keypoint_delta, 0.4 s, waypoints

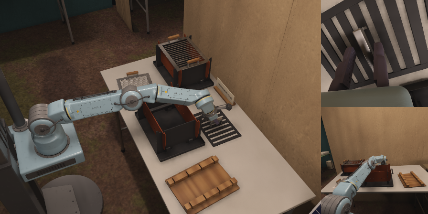R 250 1258 1119, 42 90 9, 21 0 -98, 30. Base. Camera 1300, -2 72 70, 100 2 0

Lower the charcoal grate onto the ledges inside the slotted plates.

R500504501501500500501500500
